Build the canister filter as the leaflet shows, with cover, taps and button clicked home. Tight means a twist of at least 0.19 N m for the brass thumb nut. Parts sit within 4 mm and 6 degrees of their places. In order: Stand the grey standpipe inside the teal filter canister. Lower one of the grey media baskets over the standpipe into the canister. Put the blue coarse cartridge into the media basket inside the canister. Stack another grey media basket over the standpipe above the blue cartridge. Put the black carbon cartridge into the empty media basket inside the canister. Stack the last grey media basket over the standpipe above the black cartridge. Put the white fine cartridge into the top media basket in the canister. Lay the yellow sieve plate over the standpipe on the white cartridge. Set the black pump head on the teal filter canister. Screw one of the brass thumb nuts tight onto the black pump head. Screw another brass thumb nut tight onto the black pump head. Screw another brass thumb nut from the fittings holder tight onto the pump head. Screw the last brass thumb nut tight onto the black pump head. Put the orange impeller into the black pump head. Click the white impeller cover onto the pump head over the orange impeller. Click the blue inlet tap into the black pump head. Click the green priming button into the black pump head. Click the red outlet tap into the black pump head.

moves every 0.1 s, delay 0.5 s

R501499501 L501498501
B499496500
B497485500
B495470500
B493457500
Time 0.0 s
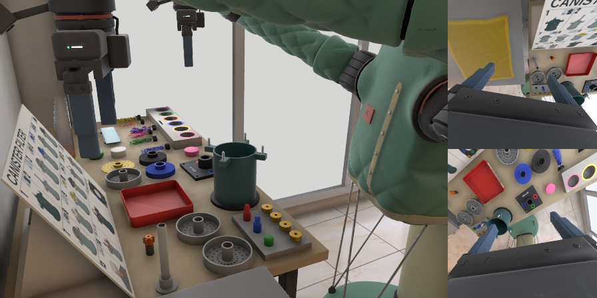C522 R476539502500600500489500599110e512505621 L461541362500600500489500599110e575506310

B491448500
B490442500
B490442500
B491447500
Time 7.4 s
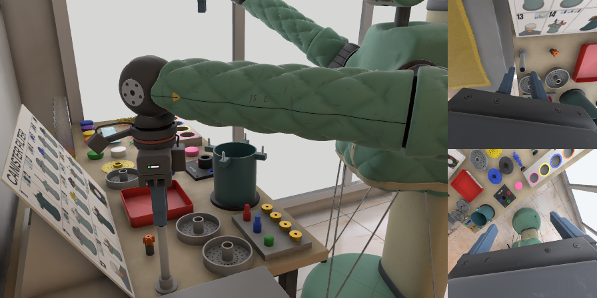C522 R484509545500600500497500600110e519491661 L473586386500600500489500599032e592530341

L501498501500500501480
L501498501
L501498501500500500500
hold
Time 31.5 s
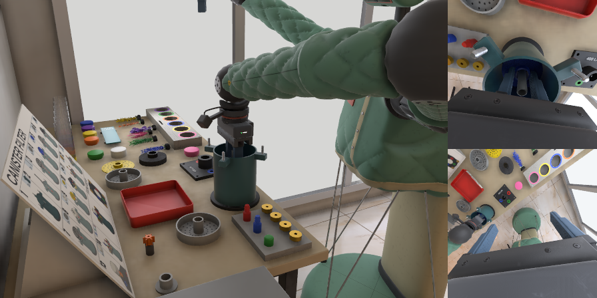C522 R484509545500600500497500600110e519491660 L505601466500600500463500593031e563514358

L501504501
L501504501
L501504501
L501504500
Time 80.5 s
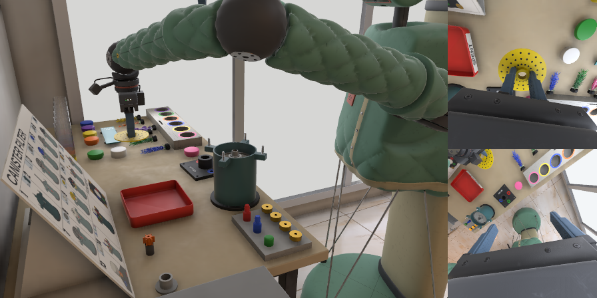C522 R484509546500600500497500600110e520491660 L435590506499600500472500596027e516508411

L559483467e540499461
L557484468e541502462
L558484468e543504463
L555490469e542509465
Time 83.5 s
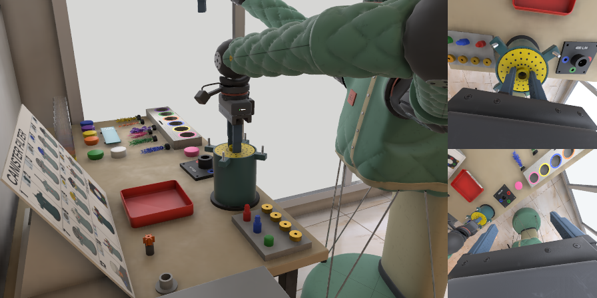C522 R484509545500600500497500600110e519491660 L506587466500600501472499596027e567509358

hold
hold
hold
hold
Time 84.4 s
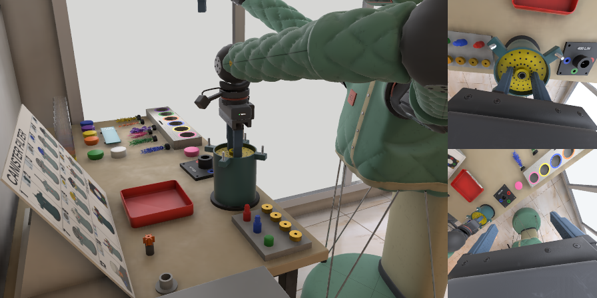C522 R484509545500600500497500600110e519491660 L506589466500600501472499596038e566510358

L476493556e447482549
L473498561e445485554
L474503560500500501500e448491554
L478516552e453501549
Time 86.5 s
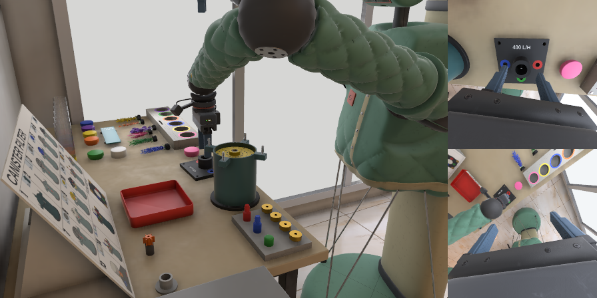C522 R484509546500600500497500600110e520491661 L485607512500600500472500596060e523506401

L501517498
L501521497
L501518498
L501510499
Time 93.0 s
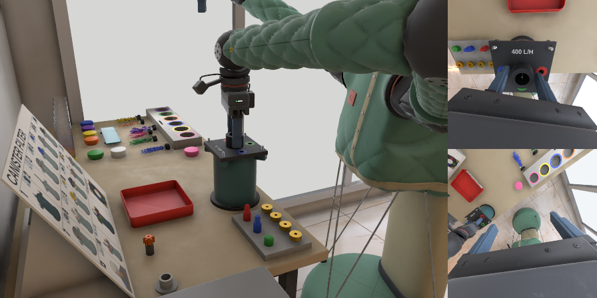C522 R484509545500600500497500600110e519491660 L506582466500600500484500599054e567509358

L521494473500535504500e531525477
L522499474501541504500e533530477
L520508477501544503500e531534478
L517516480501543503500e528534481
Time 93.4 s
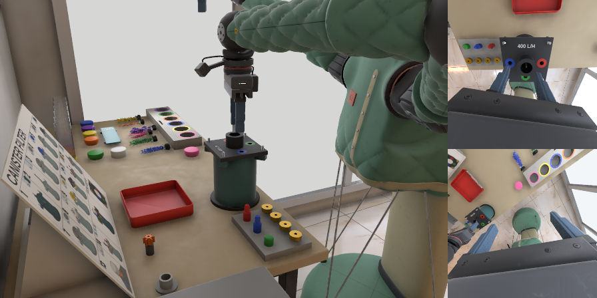C522 R484509545500600500497500600110e519491660 L507572464500600500485500599051e572506357

L515525485501536503500e523532485
L513534487502528502500e522530487
L510544490501515501500
L508552492
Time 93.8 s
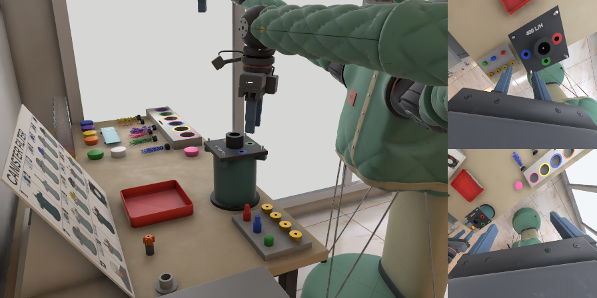C522 R484509545500600500497500600110e519491660 L517570452494600503540500592041e587515347

L506554495
L503549498500500500500e497516498
L502538500e495507500
L501525501e493506501
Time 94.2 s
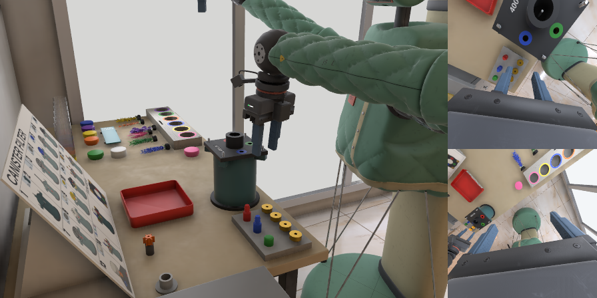C522 R484509545500600500497500600110e519491661 L522582445493599508577500563041e599529340

L501511501e495503501
Le496500501
hold
hold
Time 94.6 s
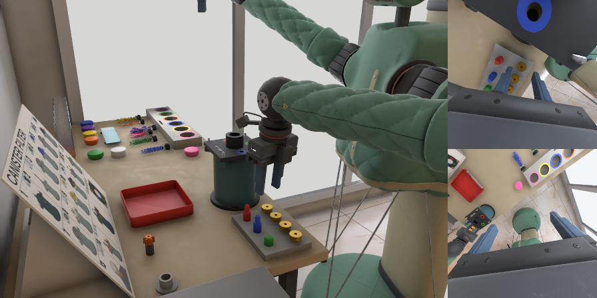C522 R484509545500600500497500600110e519491661 L524605443494599509579500562041e602539337

L501505500
L500511500
L500512500
L501509500
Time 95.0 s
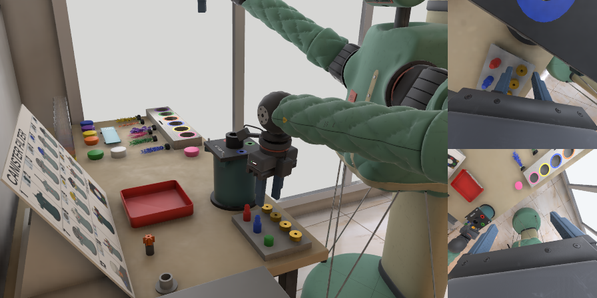C522 R484509545500600500497500600110e519491661 L524610443494599508579500562041e601541337

L501505500
hold
hold
L501498501500500500474
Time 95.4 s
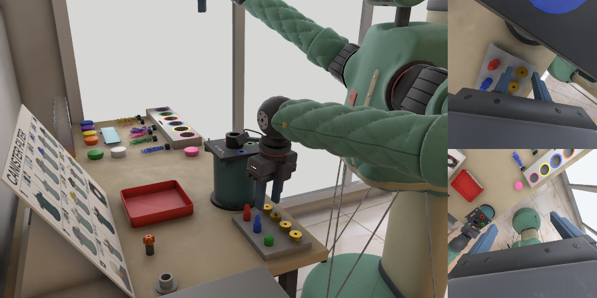C522 R484509545500600500497500600110e519491661 L524613443493599509579500562041e601541337

hold
hold
hold
hold
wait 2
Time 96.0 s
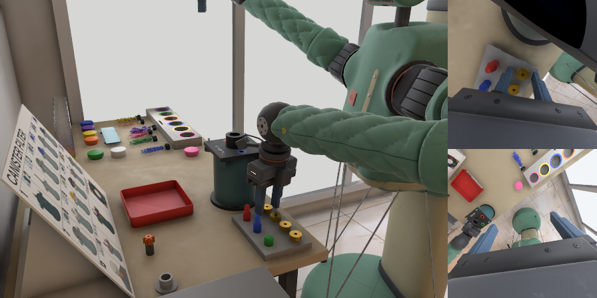C522 R484509545500600500497500600110e519491661 L524615442494599509579500562041e601542337

hold
L501487501500499500500
L501473501500496500500
L500458502499484500500
L498451502500472500500e496482504
L496446503500462500500e493477505
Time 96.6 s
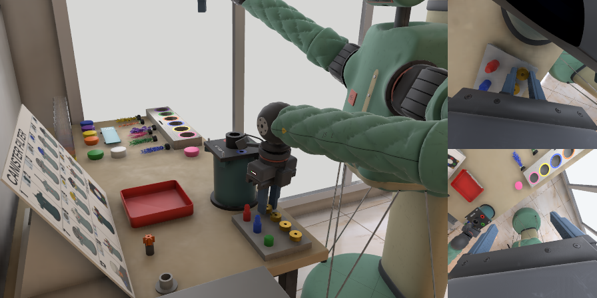C522 R484509545500600500497500600110e519491661 L524615442494599509579500562024e601542337

L496447505500456500500e489474507
L494448507500453500500e483470510
L491451509500454500500e479468512
L486452513500453500500e472463516
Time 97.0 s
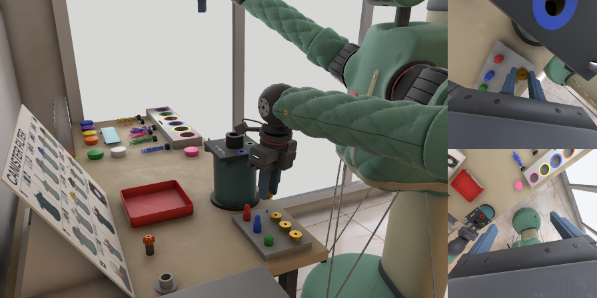C522 R484509545500600500497500600110e519491661 L524606442493599508572500569024e602540337

L482456518500452500500e466460521
L476467524500453500500e460459525
L470477529500453500500e454459531
L466490533500453500500e450462535
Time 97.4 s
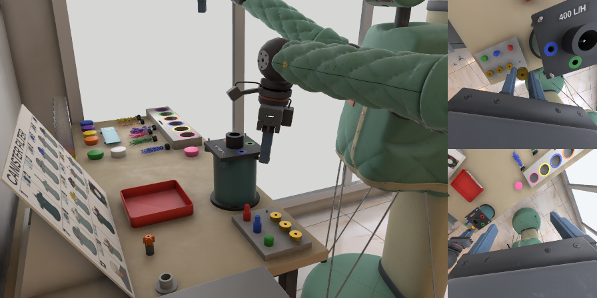C522 R484509545500600500497500600110e519491661 L521581444489599501511500599024e599530340

L466501534500454501500e450469538
L466508534501454501500e452474539
L466512533501457501500e453480539
L472518527500468501500e459490532
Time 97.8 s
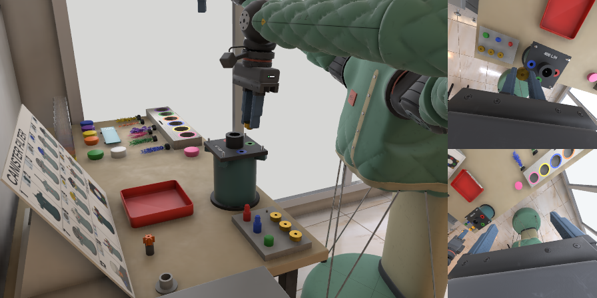C522 R484509545500600500497500600110e519491660 L512565453491599494444500583024e587513348

L482523519500482501500e469500522
L492525509501492501500e480507511
L498522502
L501513500
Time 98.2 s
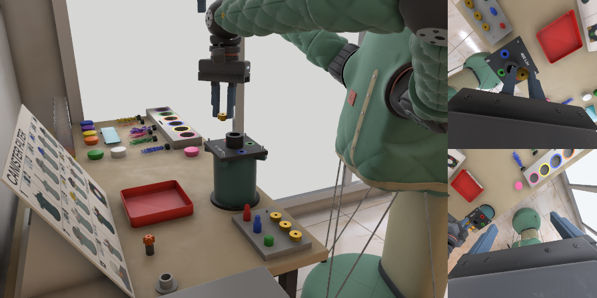C522 R484509545500600500497500600110e519491660 L497566467497599490404500528024e567498363

L502503500500500500500
hold
hold
L500499500
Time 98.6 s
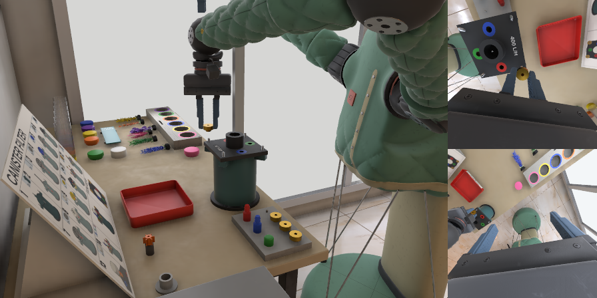C522 R484509545500600500497500600110e519491660 L489576474499599490400499504024e555495373

L500500500
L501501499
L501503500
L501504500
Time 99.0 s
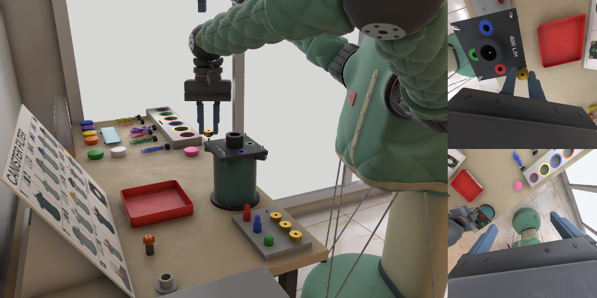C522 R484509545500600500497500600110e520491661 L490579474499599490400499504024e553497373

L501504500
L501498501
hold
hold
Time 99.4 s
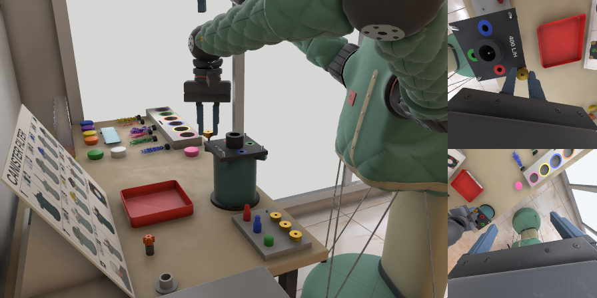C522 R484509545500600500497500600110e519491661 L489580473499599490400499504024e553497373

hold
hold
hold
L500496501
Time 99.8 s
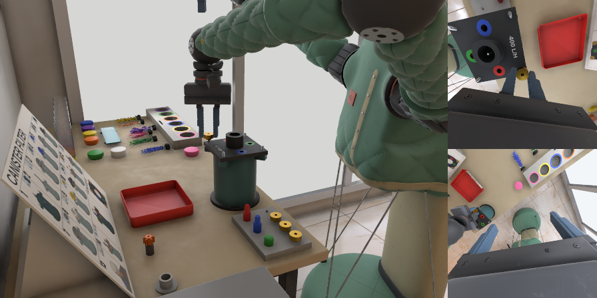C522 R484509545500600500497500600110e519491660 L490580473499599490400499504024e553498373

L500494501
hold
L502497500
hold
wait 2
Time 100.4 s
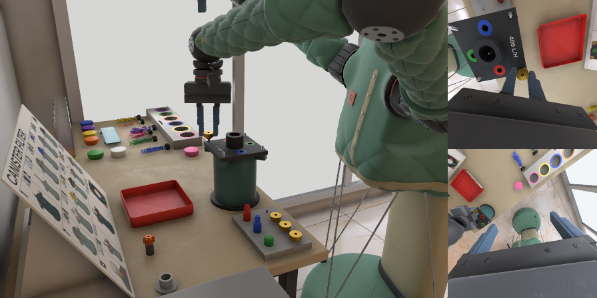C522 R484509545500600500497500600110e519491660 L489580473499599490400499504024e553497373

hold
hold
L501499499
hold
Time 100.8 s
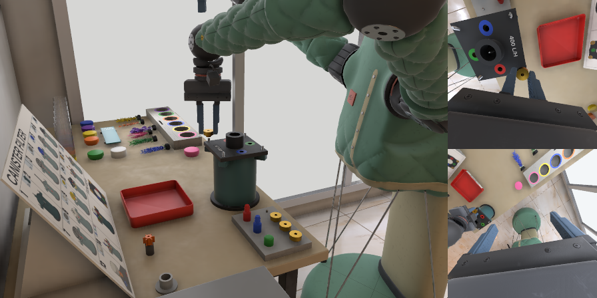C522 R484509545500600500497500600110e519491660 L489579473499599490400499504024e553497373

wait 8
L502500501500500499500
L502502501
L501503501
L501504500
L501503500
L501502500
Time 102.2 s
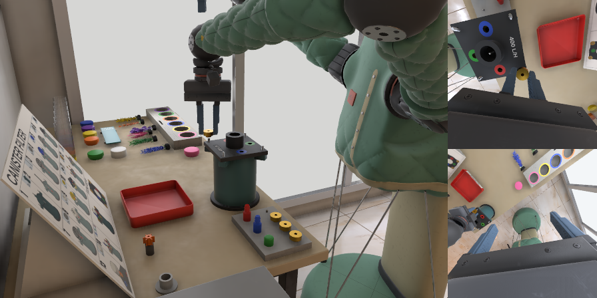C522 R484509545500600500497500600110e519491660 L489579473499599490400499504024e553497373

hold
hold
hold
hold
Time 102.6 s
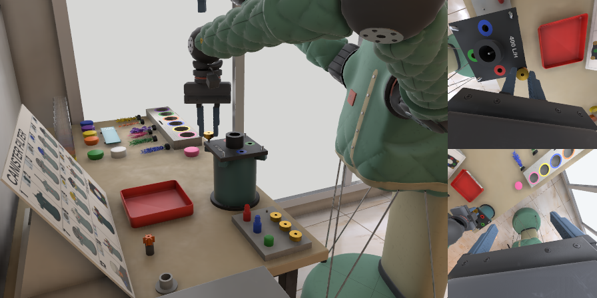C522 R484509545500600500497500600110e519491660 L490581473500599490400500504024e553498373

hold
L502498501500500500510
hold
hold
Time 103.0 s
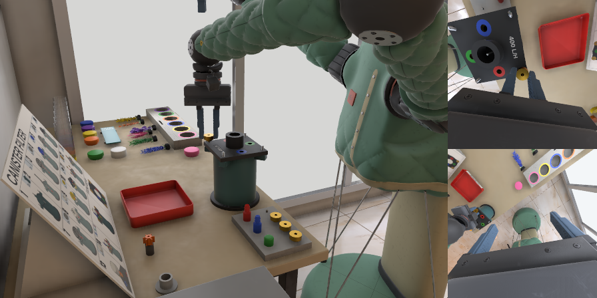C522 R484509545500600500497500600110e519491660 L490582473500599490400500504024e552498373

hold
L500499500503500500500
L500499499508500500500
L501498499510500500500
hold
L501498500
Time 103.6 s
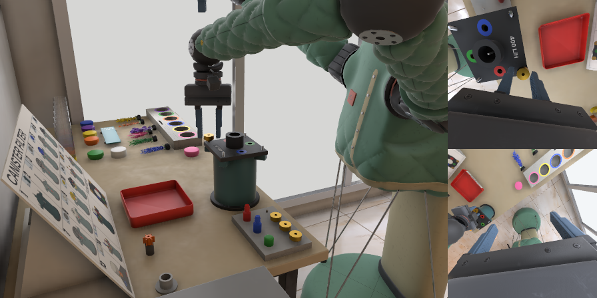C522 R484509545500600500497500600110e520491660 L490581473500599490400500504034e552498373

hold
hold
L501499501500508500487
L501499501500518500500e495504501
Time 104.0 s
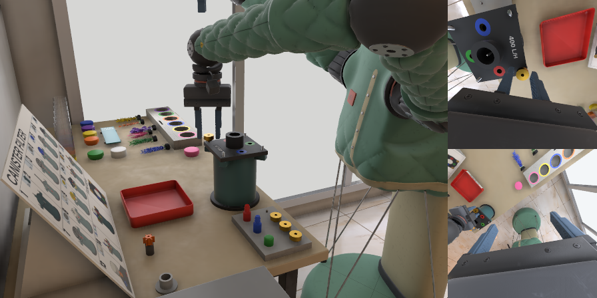C522 R484509545500600500497500600110e519491661 L490581473500600499400500504034e555502368

L501499500500533500500
L501499500500547500500e493513498
L501499500500555500500
L501499500500556500500e493515498
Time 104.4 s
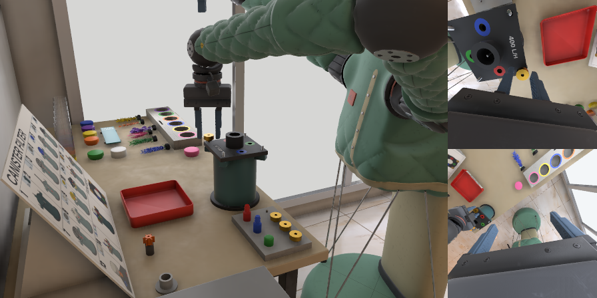C522 R484509545500600500497500600110e519491660 L490581473500600500400500504034e556503368

L501499500500556500500
L501499500500557501500e494515498
L501499500500557501500
L501499500500557500500e493514499
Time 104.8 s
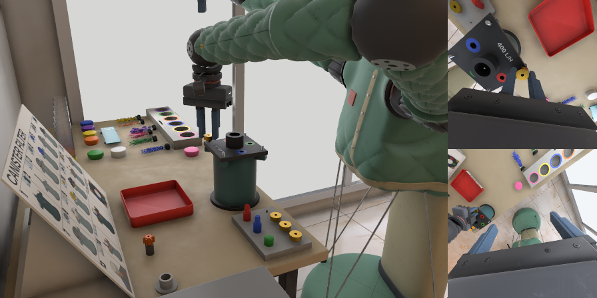C522 R484509545500600500497500600110e519491661 L490581473500600500408500540025e555506367

L501499500500557500500
L501499501500556500500e493512500
L501499501500556500500
L501499501500556500500e493512501
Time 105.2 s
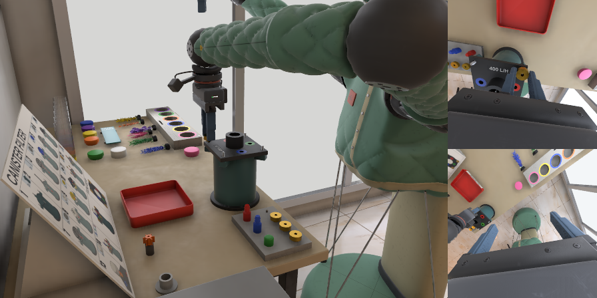C522 R484509545500600500497500600110e519491660 L490581473500600500477500597025e554512365

L501499500500556500500
L501499501500557501500e494512501
L501499501500556501500
L501499501500556500500e494511501
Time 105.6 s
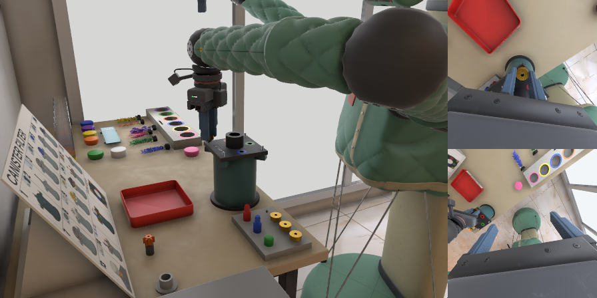C522 R484509545500600500497500600110e519491661 L490581473500600500557500582025e552517364

L502499501500557500500
L502499501500556500500e495511500
L502499501500557500500
L502499501500557500500e495509501
